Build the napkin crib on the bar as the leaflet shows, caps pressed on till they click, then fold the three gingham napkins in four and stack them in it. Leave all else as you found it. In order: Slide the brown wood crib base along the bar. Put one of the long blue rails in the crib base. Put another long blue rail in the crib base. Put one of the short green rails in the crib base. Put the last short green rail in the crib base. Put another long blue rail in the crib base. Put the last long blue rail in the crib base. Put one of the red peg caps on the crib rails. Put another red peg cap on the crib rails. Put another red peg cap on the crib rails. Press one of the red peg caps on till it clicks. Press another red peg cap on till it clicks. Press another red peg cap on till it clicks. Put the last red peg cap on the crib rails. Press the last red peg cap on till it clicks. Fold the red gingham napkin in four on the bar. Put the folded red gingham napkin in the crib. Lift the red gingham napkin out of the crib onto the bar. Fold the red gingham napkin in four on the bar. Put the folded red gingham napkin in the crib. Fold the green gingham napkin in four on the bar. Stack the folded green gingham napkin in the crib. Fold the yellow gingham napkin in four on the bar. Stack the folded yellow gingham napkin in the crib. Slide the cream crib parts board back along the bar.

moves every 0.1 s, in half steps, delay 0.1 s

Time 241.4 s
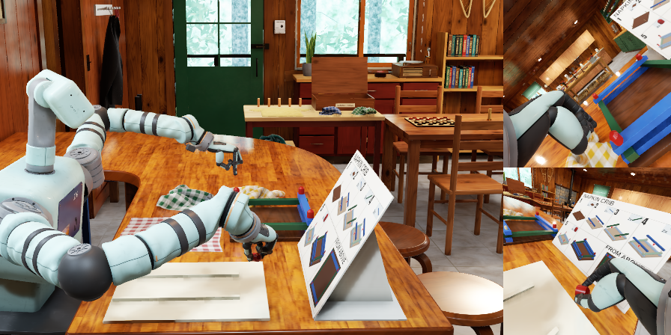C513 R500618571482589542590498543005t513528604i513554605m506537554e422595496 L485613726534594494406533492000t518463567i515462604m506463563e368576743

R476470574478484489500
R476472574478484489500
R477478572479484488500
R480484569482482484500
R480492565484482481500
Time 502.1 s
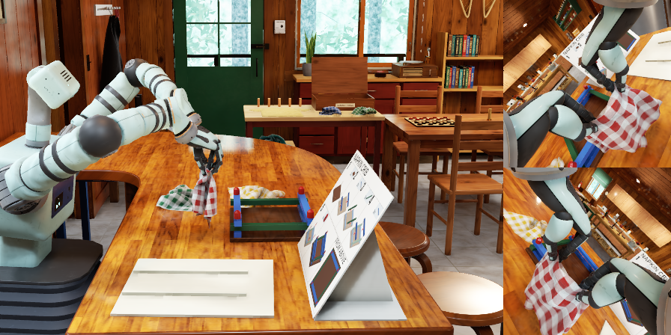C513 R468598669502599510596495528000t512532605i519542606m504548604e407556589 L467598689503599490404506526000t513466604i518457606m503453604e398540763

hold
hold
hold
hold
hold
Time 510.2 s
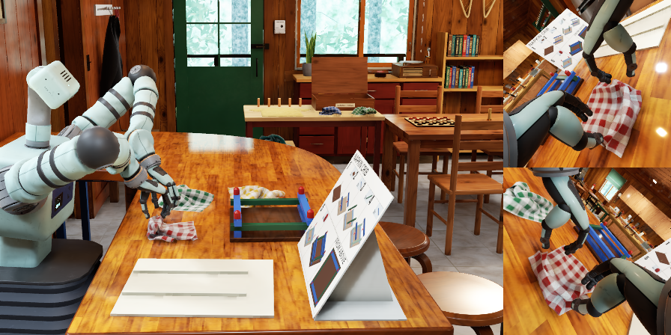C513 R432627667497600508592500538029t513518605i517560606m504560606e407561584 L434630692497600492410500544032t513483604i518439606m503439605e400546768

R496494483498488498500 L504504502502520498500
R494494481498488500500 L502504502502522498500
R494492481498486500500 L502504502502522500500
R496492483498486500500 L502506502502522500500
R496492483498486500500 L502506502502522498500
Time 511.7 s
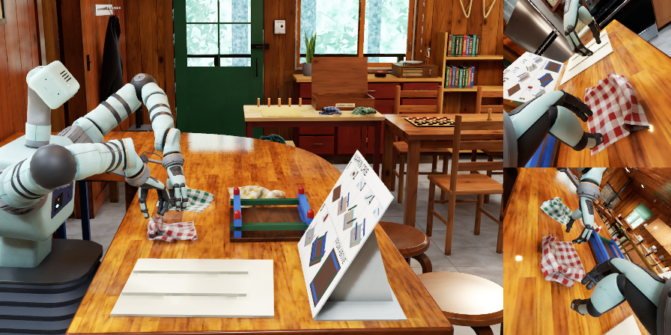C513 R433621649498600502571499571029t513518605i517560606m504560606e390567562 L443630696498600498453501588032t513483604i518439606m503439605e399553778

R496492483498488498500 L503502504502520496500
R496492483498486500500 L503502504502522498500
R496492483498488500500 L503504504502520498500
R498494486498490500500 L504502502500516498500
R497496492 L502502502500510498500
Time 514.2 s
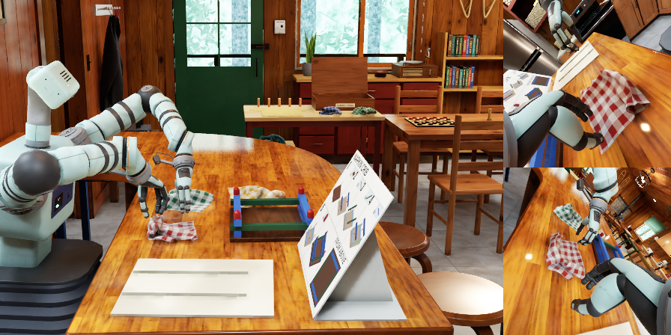C513 R434618643500600500560500580029t513518605i517560606m504560606e383569557 L448633697500600500475500597032t513483604i518439606m503439605e404564781

L503536488e544536467
L501536490e542536469
L499528494e537538474
L496518498500500498500e531534480
L494510499e528536483
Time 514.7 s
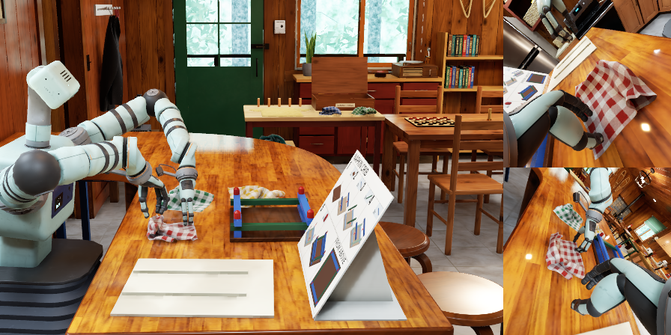C513 R434618643500600500560500580029t513518605i517560606m504560606e383569557 L450641695499600500475500597032t513483604i518439606m503439605e408566778

R496498501 Le526532485
hold
hold
hold
L496504499
L494508499
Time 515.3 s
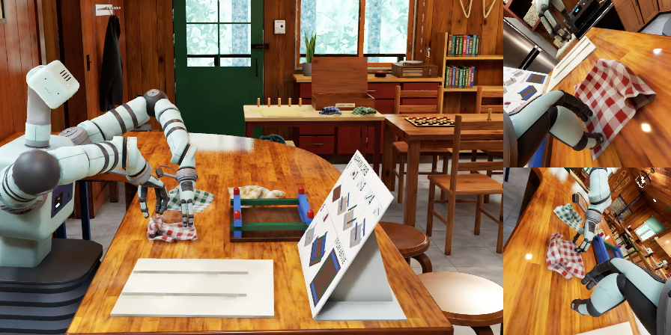C513 R434618643500600500560500580029t513518605i517560606m504560606e383569557 L450641694500600500475500597032t513483604i518439606m503439605e409566777

L494508499
hold
hold
L494504501
L494506501
L494506499
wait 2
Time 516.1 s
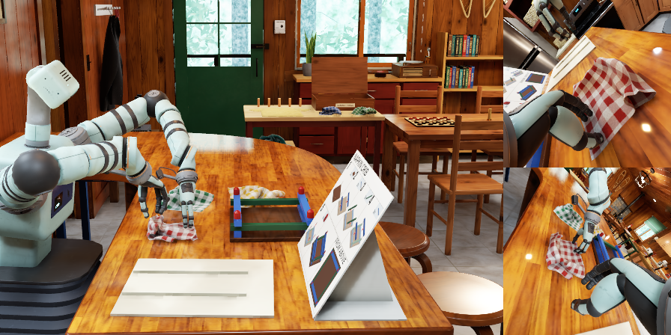C513 R434618643500600500560500580029t513518605i517560606m504560606e383569557 L450643694500600499475501597032t513483604i518439605m503439605e409567777

hold
L494506501t500496500i500503500m500503500
L494508501t500495500i500505500m500505500
Lt500495500m500505500
Lt500495500i500505500m500505500
Lt500496500i500505500m500505500
Lt500496500i500505500m500505500
L494508501t500496500i500505500m500505500
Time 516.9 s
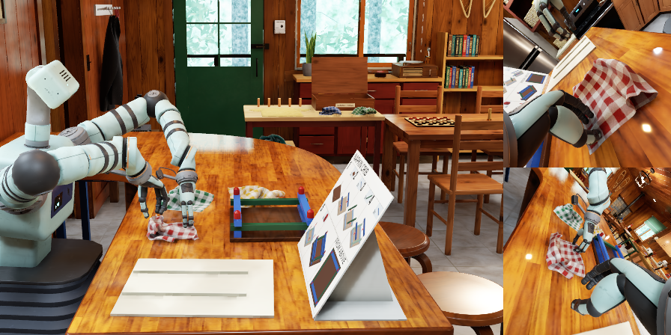C513 R434618642500600500560500580029t513518605i517560606m504560606e383569557 L450643694500600499475501597020t513477604i518444605m504445605e409567777

Lt500496500i500506500m500505500
Lt500496500i500506500m500506500
Lt500496500i500506500m500506500
Lt500496500i500506500m500506500
Lt500496500i500506500m500506500
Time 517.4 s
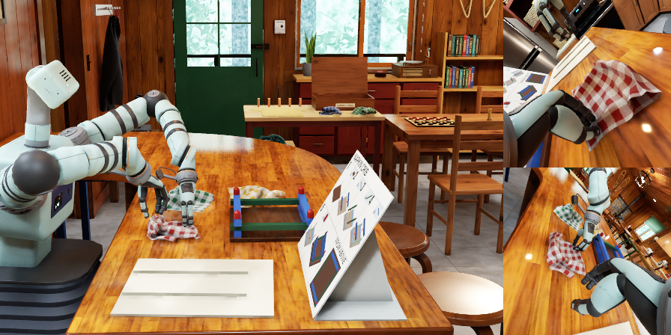C513 R434618642500600500560500580029t513518605i517560606m504560606e383569557 L450643694500600499475501597006t513471604i518452606m504453606e409567777

Lt500495500i500506500m500506500
Lt500494499i500507498m500506499
L494508503t500496499i500504499m500502499
Lt501484495i499510496m500506497
Lt503474489i498515493m501509495
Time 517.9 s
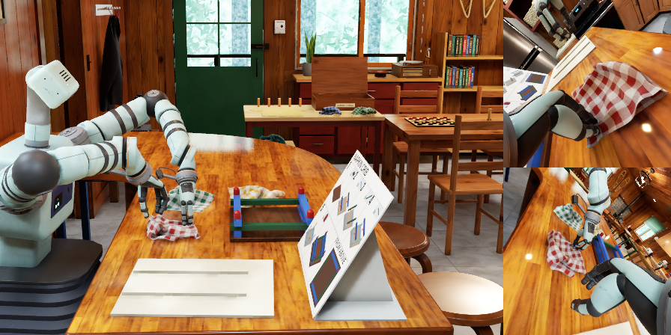C513 R434618642500600500560500580029t513518605i517560606m504560606e383569557 L450642694500600499475501597000t513471605i518458605m503458606e409567777

Lt504468485i497520490m501512494
hold
hold
Lm500510494
hold
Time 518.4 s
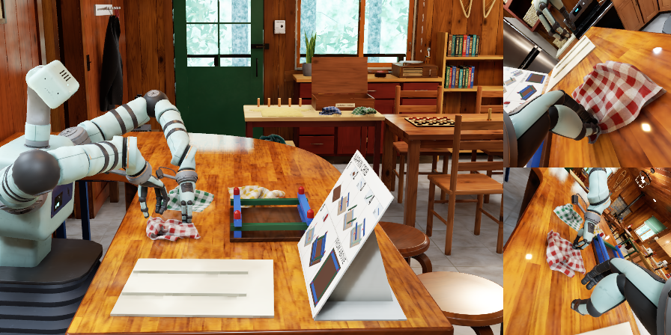C513 R434618643500600500560500580029t513518605i517560606m504560606e383569557 L450642695500600500475500597000t513469605i518459605m505460606e409567777

L494506499
hold
L494508499
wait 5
L494506499
hold
hold
L494490499
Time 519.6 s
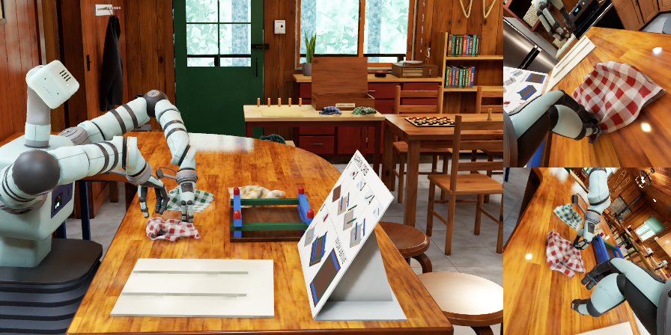C513 R434618643500600500560500580029t513518605i517560606m504560606e383569557 L450642695500600500475500597000t513469605i518459605m503460606e409567777

L496472499
L496450499i497520489
L496436499
L496430499496500498500
L498430498492500497500
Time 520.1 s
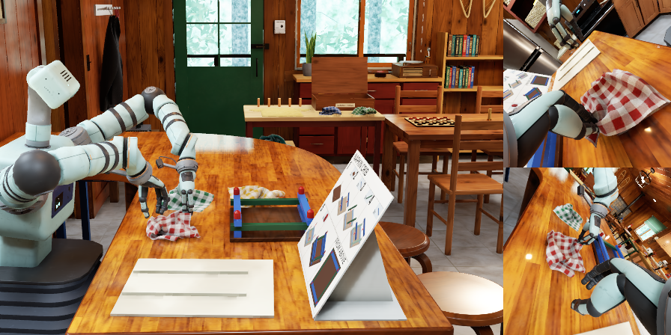C513 R434618643500600500560500580029t513518605i517560606m504560606e383569557 L450632694500600500475500597000t513468605i518458605m503461605e406564779

L499432496488500497500e511508491
L501432496486500496500
L501432496486498496500
L500432498486498496500
L500432498485500494500
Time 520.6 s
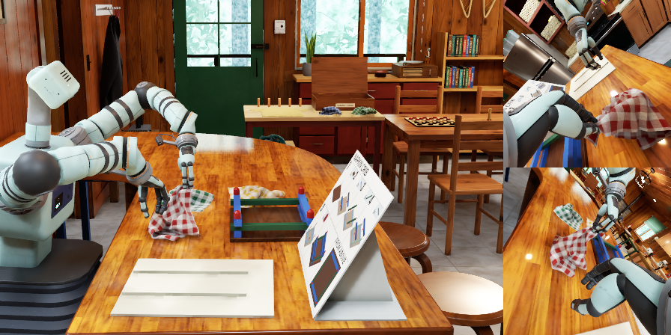C513 R434618643500600500560500580029t513518605i517560606m504560606e383569557 L451613693503599488475512596000t513468605i518458605m503461605e401561783

L500432498483500494500
L502432498480498496500
L506432501478496495500
L506432503477496493500e531536494
L506432503477498491500e539550495
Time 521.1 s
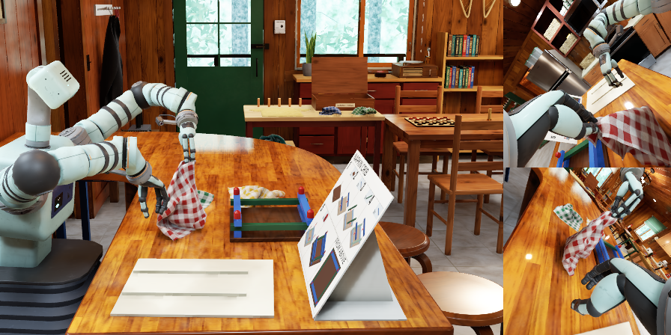C513 R434618643500600500560500580029t513518605i517560606m504560606e383569557 L453593692508596472475530592000t513468605i518458605m503461605e397561787

L506434503477498493500e540542489
L506434503477496493500e538538487
L504432501477496493500e542540483
L506432501475496493500m501509495e545542481
L506432501475498493500e547542478
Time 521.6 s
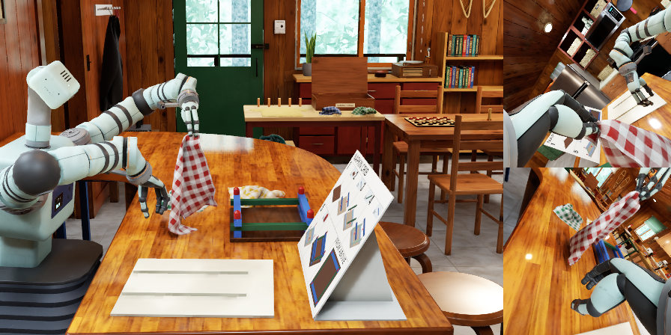C513 R434618643500600500560500580029t513518605i517560606m504560606e383569557 L456574693516586452475550583000t513468605i518458605m503461605e397568790

L506434501477498493500e550534470
L504442501479498493500e544526471
L502450500483498494500e542528473
L498462500486498496500e546530470
L496476499490498497500e544526469
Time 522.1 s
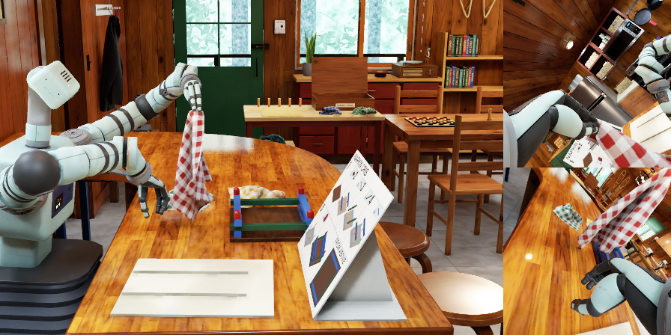C513 R434618643500600500560500580029t513518605i517560606m504560606e383569557 L459557693522574436477567570000t513468605i518459605m504461605e400572790

L496488499e540522471
hold
hold
hold
L494498501
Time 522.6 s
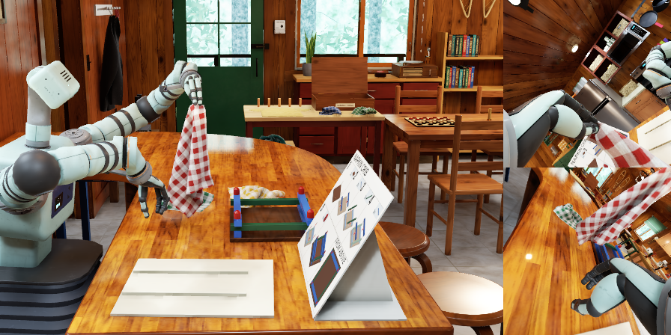C513 R434618643500600500560500580029t513518605i517560606m504560606e383569557 L459554692523571433477570567000t513468605i518459605m504461605e401574789

hold
hold
hold
hold
hold
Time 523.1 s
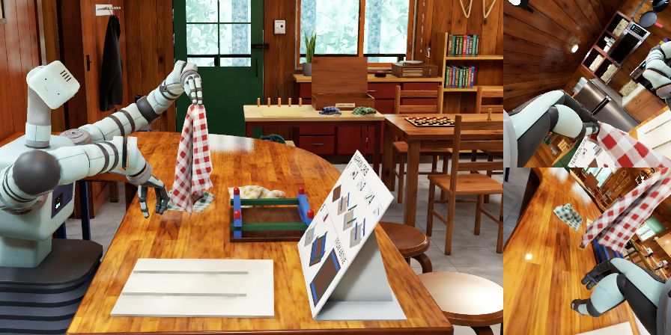C513 R434618643500600500560500580029t513518605i517560606m504560606e383569557 L459554693523571433478570567000t513468605i518459605m504461605e401574790

hold
hold
hold
hold
hold
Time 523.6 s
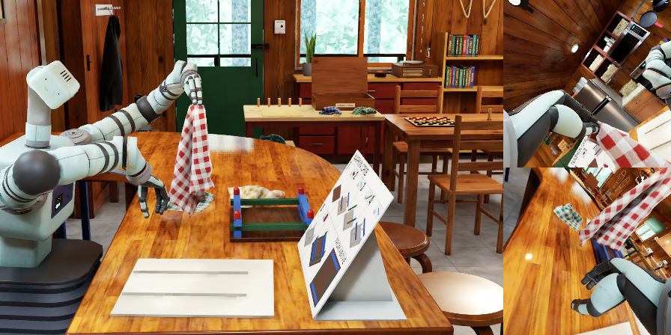C513 R434618643500600500560500580029t513518605i517560606m504560606e383569557 L459554693523571433478570567000t513468605i518459605m504461605e401574790

L494496499
hold
L494498499
hold
hold
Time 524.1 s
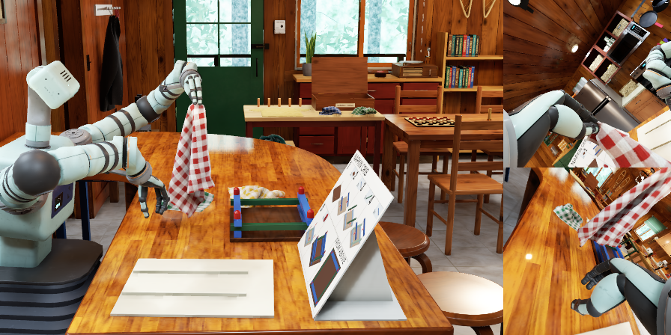C513 R434618643500600500560500580029t513518605i517560606m504560606e383569557 L459554692523571433478570567000t513468605i518459605m504461605e401573789

hold
hold
hold
hold
hold
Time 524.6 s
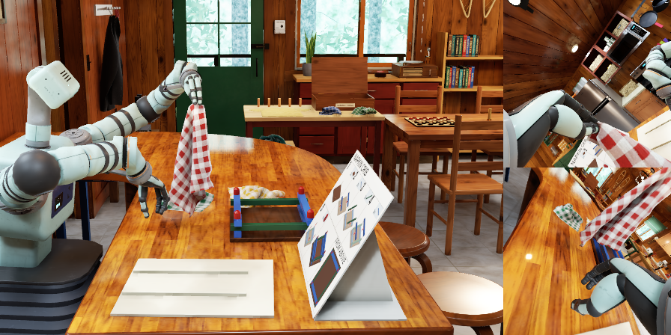C513 R434618643500600500560500580029t513518605i517560606m504560606e383569557 L459554692523571433478570567000t513468605i518459605m504461605e401573789

hold
hold
hold
hold
hold
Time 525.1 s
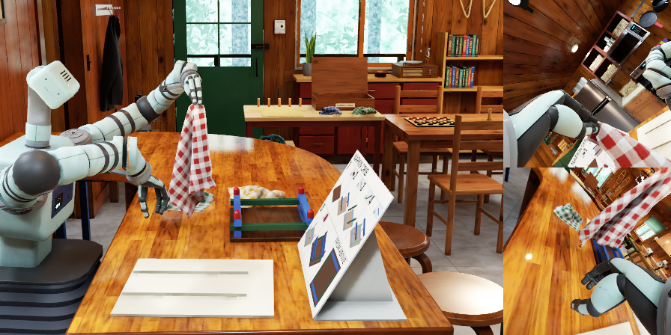C513 R434618643500600500560500580029t513518605i517560606m504560606e383569557 L459554692523571433478570567000t513468605i518459605m504461605e401573789

hold
hold
hold
hold
hold
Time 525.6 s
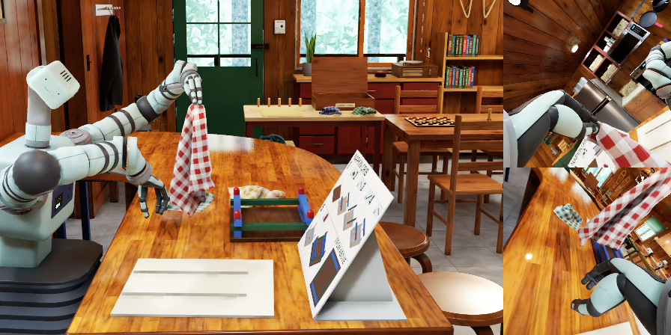C513 R434618643500600500560500580029t513518605i517560606m504560606e383569557 L459554692523571433478570567000t513468605i518459605m504461605e401573789

hold
hold
hold
hold
hold
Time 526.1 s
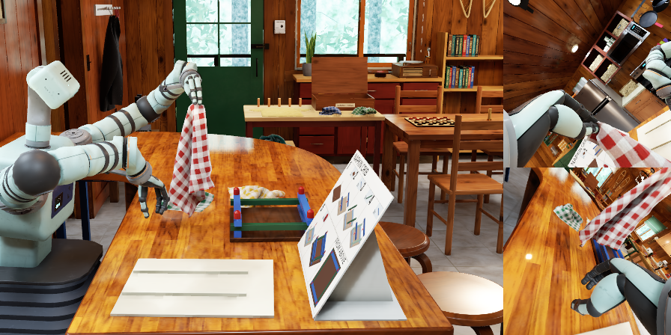C513 R434618643500600500560500580029t513518605i517560606m504560606e383569557 L459554692523571433478570567000t513468605i518459605m504461605e401573789

hold
hold
hold
hold
hold
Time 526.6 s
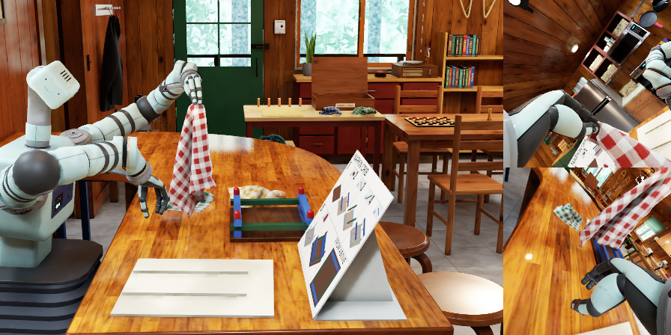C513 R434618643500600500560500580029t513518605i517560606m504560606e383569557 L459554692523571433478570567000t513468605i518459605m504461605e401573789

hold
hold
hold
hold
hold
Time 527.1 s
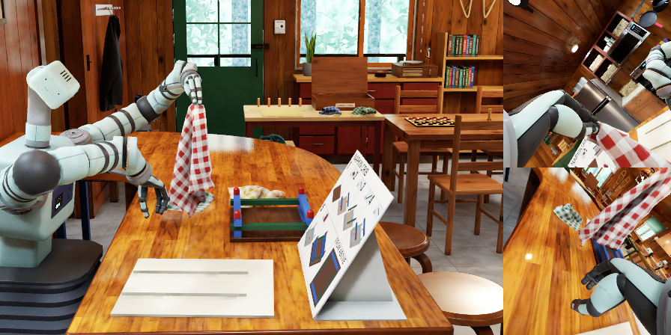C513 R434618643500600500560500580029t513518605i517560606m504560606e383569557 L459554692523571433478570567000t513468605i518459605m504461605e401573789

hold
R502494502502500502500t500504500i500498500m500499500 L494498501500502500500
R510488503507502507500t500509498i500495499m500497499 L494498501500504500500
R516484502510502513500t500504499i500497499m500498499 L494498503498506500500
R522480501512502516500t500499500i500499500m500499500 L493498505498508500500e549536466
R524478501514504516500 L493498505500510500500e551538462
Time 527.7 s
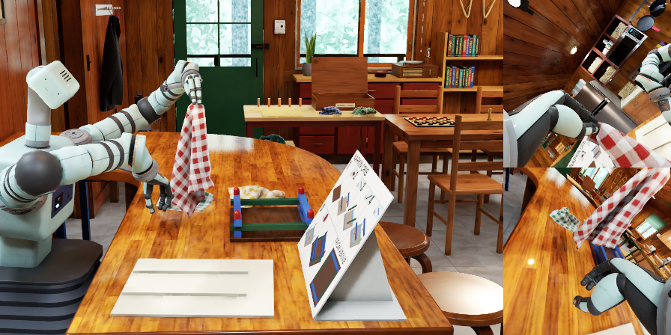C513 R437615643492600506561500580020t513524604i517556605m504558605e384569557 L459553693520571432480571568000t513468605i518459605m504461605e402575789

R524478503516504518500 L493498505500510500500e549534462
R522478503514502518500 L492498503498510500500e545532463
R522478501514502516500 L491498505498510500500e543530463
R522478501514504516500 L493496505500508500500e546526457
R522478501514504516500 L493496505500508500500e543530459
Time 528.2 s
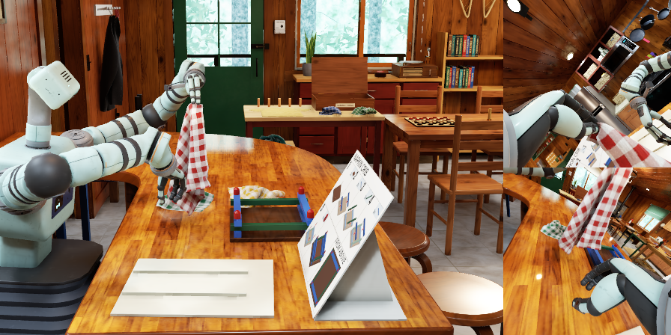C513 R445609644476595520563500578024t513521604i517557605m504558605e388571559 L458553694514571431486571569000t513468605i518459605m504461605e406580787

R522478501514504516500 L493498505500510500500e541528459
R522480503514504516500 L495500505500510500500e542528457
R524478503514504516500 L493496505498510500500e542524455
R522480503514502516500e560532536 L493498505498508500500
R520484504514504516500e566544539 L491498505500508500500e536520458
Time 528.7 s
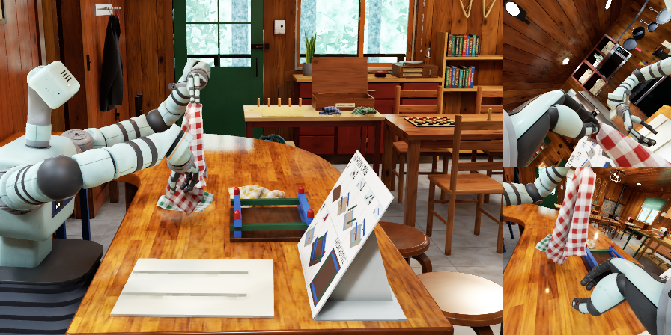C513 R452603644462587533565500576024t513521604i517557605m504558605e393572561 L457553695507571430493571570000t513468605i518459605m504461605e410584784

R519488510516506516500e563546540 L493496505500508500500e540524451
R516494516516506516500e561544542 L493498505500510500500
R514496520516506514500e559550542 L493498505498510500500
R513498522516508514500e559552544 L493498505498510498500e534516454
R511496524516508514500e557550545 L493496505500508500500
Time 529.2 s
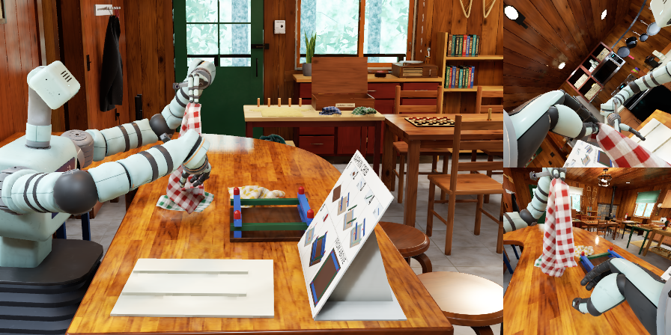C513 R457600649452574547569499572024t513521604i517557605m504558605e400580564 L457553696501571429499571571000t513468605i518459605m504461605e413587781

R511498524517508512500e555552547 L491498505500508500500e534512452
R511498524517508512500e552552549 L491496505498508500500e537514448
R511498524516508514500e552552551 L494500503498510500500e535512448
R509498523516506514500e550550553 L495498505500510500500
R507498525516506514500e548552554 L493498505500508500500e528504451
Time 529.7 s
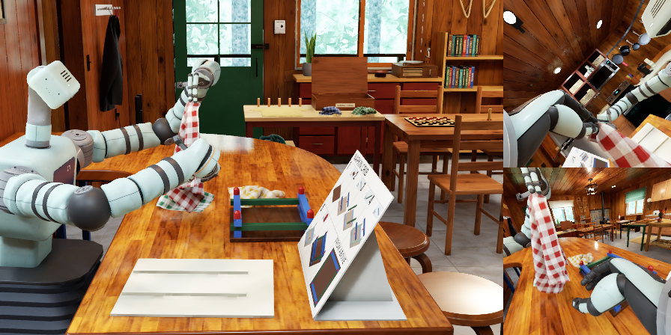C513 R462599656446559560574499567024t513521604i517557605m504558605e406590568 L456553697495571429506571570000t512468605i518459605m504461605e417590776

R507498527514506514500e545552556 L491498505500508500500e529508449
R505498527515506512500e543550558 L491500505500510500500e528504451
R505498527515506512500e541548558 L490500503500510498500e524500453
R501498524515504512500e537540557 L488498500500510498500e524500451
R497498522513502510500e533534555 L486498500500508500500e524502451
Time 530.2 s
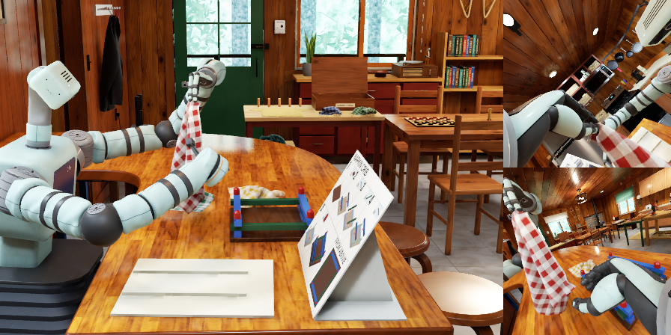C513 R467598662444542571579500562024t513521604i517557605m504558605e410601573 L456552699489571430511570570000t512468605i518459605m504461605e419591772

R494496517509502505500e532528552 L486500498500506498500e522500454
R490498515506500503500e528522550 Le519498458
R487498510e526514546
L486500498500502498500
hold
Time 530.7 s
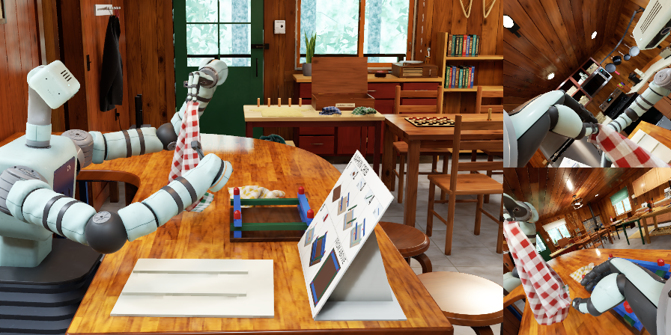C513 R469597664444535575580500560024t513521604i517557605m504558605e412606576 L455552699486571431513571569000t512468605i518459605m504461605e421593769

hold
hold
hold
hold
hold
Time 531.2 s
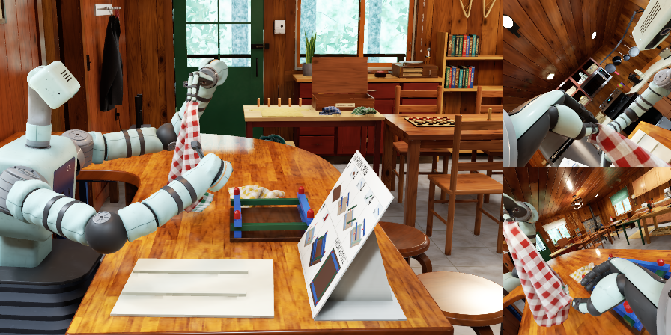C513 R469597664444535575580500560024t513521604i517557605m504558605e412606576 L455552699486571431514571569000t512468605i518459605m504461605e421593769

hold
hold
hold
hold
hold
